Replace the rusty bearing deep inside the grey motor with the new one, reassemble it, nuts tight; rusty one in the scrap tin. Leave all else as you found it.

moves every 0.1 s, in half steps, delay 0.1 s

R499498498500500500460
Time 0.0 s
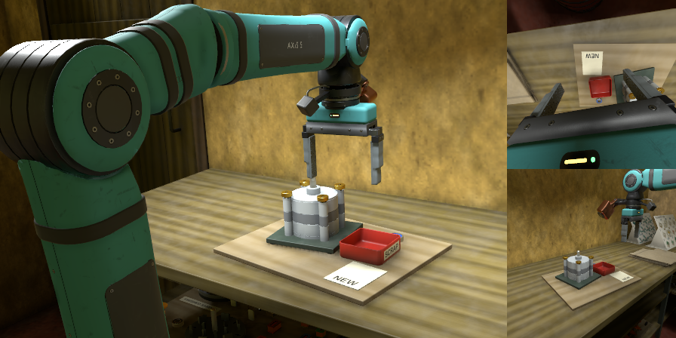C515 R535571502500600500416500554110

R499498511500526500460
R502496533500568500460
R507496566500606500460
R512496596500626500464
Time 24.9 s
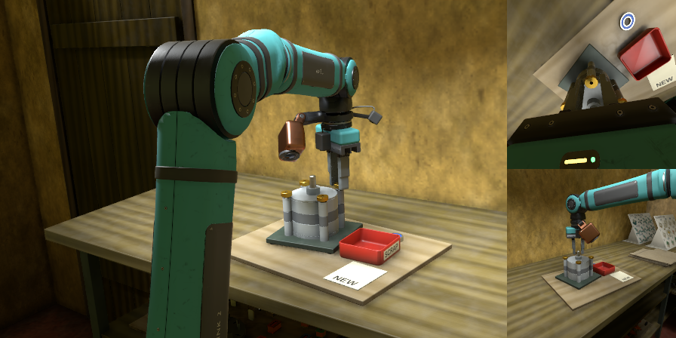C515 R541593563500600500526500404029

R499498498501652502500
R500498497501652502500
R500496497500652500500
R500498497502652499500
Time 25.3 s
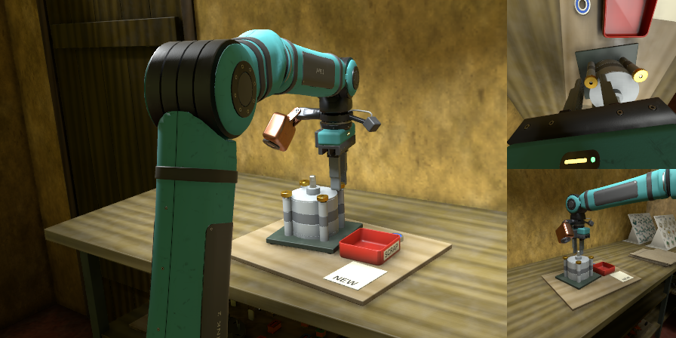C515 R541593563500600500446500416029

R499498498502650499500
R499498498502650499500
R499496498500652500500
R500498497500652500500
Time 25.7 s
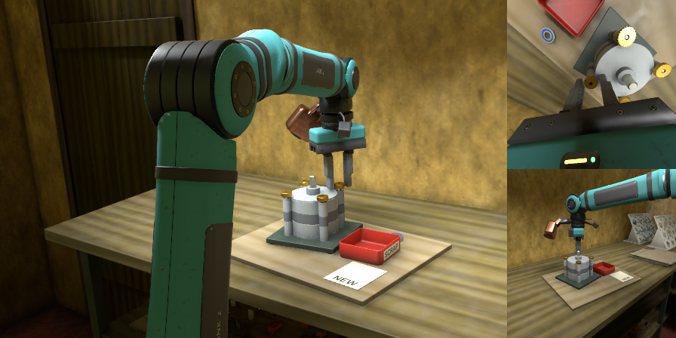C515 R541593563500600500400500494029

R500498497500652500500
R500498497502652499500
R499496498502650499500
R499496498500650500500
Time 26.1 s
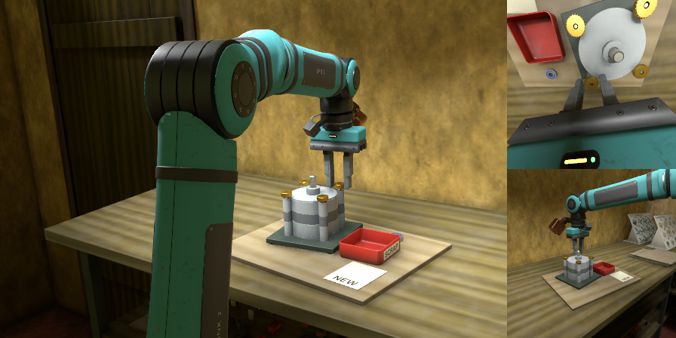C515 R541593563500600500429500570029

R499498498500650500500
R502498499500652500500
R500498497499652498500
R500496497499652498500
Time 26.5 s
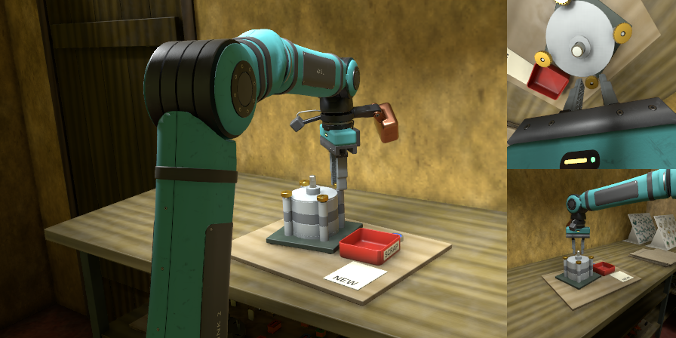C515 R541593563500600501504499600029

R499498498500652500500
R499498498500652500500
R499498498500652500500
R499498498498650501500
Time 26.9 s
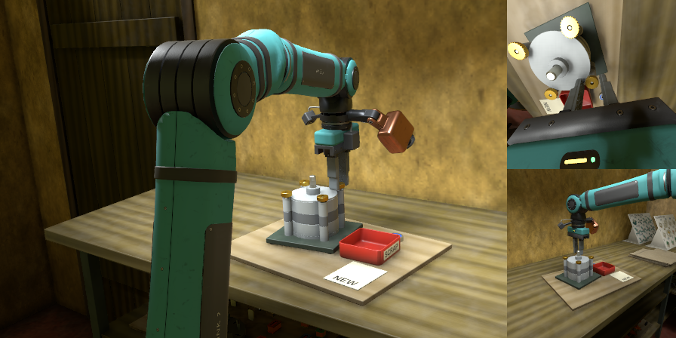C515 R541593563500600501577499564029

R500498500498650501500
R502498499498644501500
R500498497500606500500
R500496497
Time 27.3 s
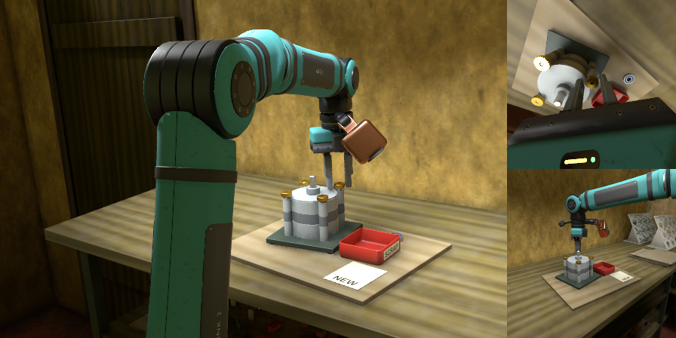C515 R541594563500600500600500497029

hold
hold
hold
hold
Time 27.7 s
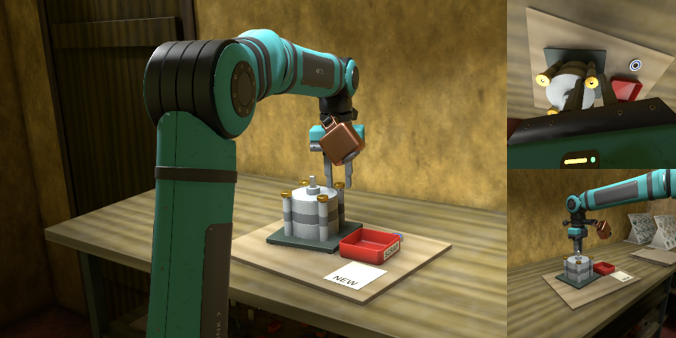C515 R541593563500600500596500471029

R499498498500486500471
R499498498500464500500
R499498498500426500500
R499498498500390500500
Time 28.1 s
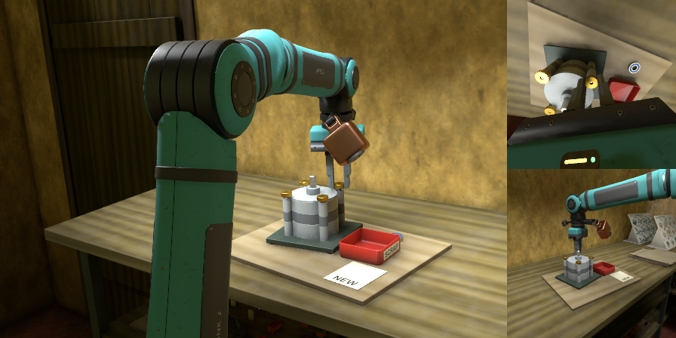C515 R542593563500600500599500487022

R499498498500366500500
R499496498500354500500
R499496498500350500500
R499496498500348500500
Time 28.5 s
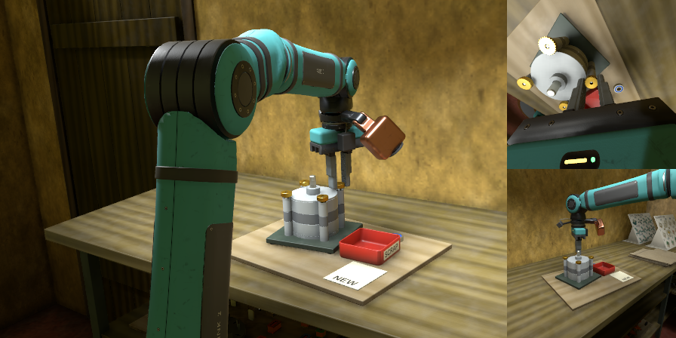C515 R542593563500600500586500550022

R499496498500348500500
R499496498500348500500
R497496497500348500500
R497496497500348500500
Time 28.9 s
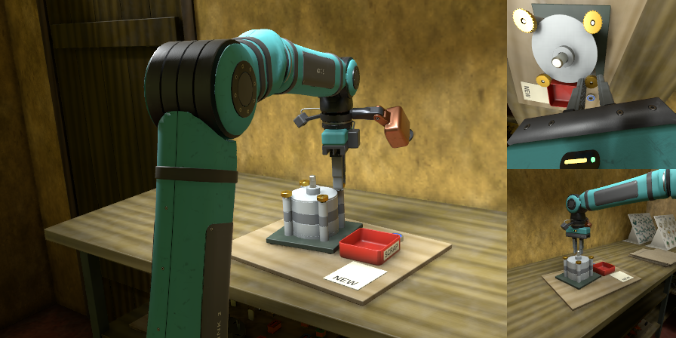C515 R542593563500600500510500599022

R497496497500348500500
R497496497500348500500
R497494497500348500500
R497494497500348500500
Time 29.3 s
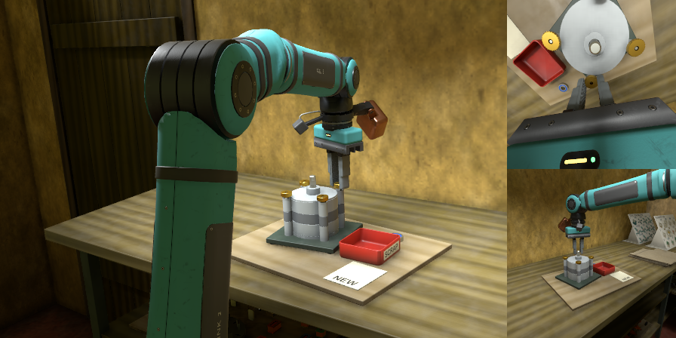C515 R542593563500600500441500581022

R497494497500348500500
R497494497500350500500
R499494496500350500500
R499494496500348500500
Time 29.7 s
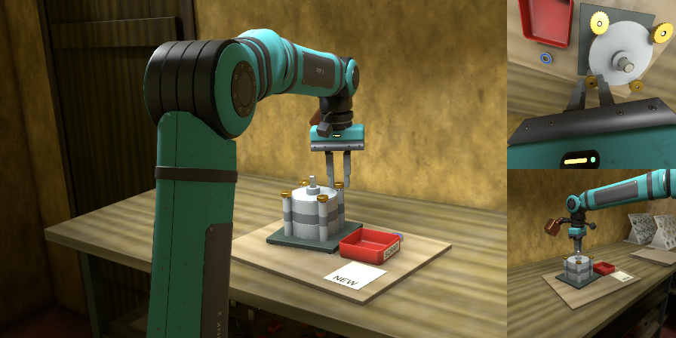C515 R541593563501600500400501500022

R500496497498348501500
R500496497498348501500
R500496497498348501500
R500496497500350500500
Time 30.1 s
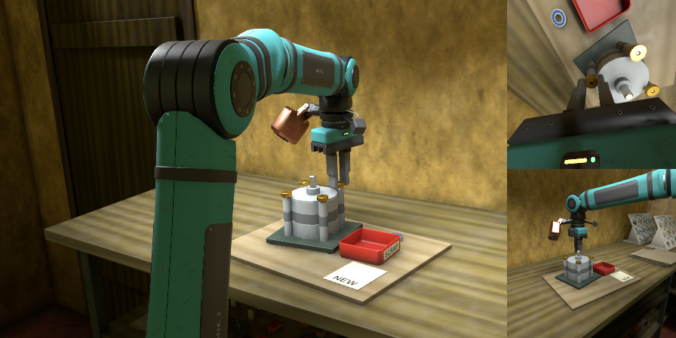C515 R541593563500600500433500425022

R499496498500350500500
R499496498500350500500
R499496498499348498500
R500498497499348498500
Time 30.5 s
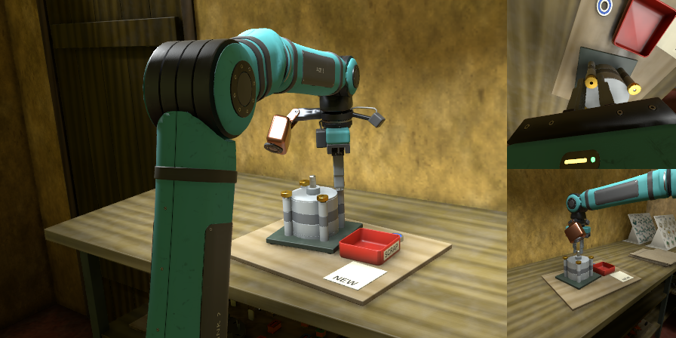C515 R541593563500600501500501400022

R500496497499348498500
R500496497500356500500
R499496498500394500500
hold
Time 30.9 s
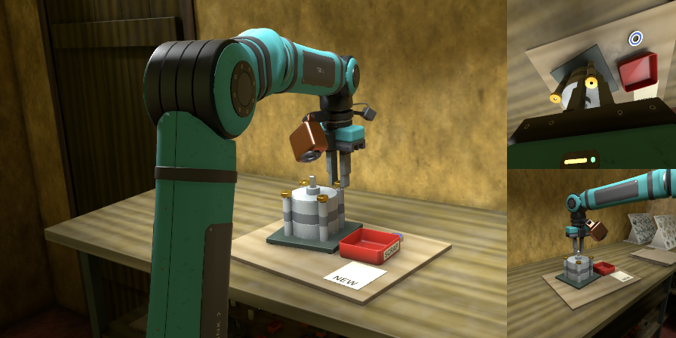C515 R541592563500600500577501436022

hold
hold
hold
hold
